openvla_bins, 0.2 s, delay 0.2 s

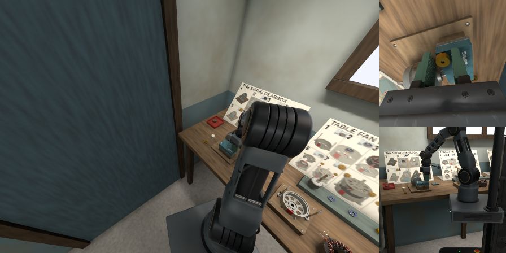R 264 115 704, 0 74 68, -86 35 -38, 29. Base. Camera 650, 0 -74 -68

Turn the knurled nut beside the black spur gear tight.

128 128 128 128 66 71 80 128 128 128
